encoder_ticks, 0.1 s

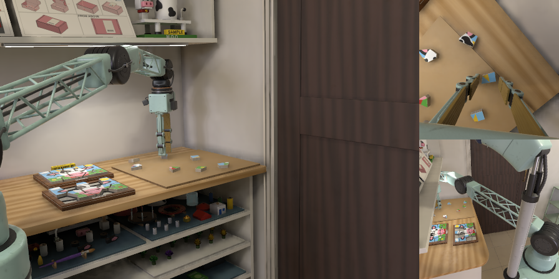R joints -36 74 25 0 81 89, 925 654 50, 0 0 -100, 79 61 0, 60. Torso joints 7. Base. Camera -84 -884 425, 62 76 -18, 77 -64 -3
1637,2887,2331,2049,2972,3058,60,7,0,0,2048

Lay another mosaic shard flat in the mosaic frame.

1637,2886,2341,2048,2962,3058,60,7,0,0,2048
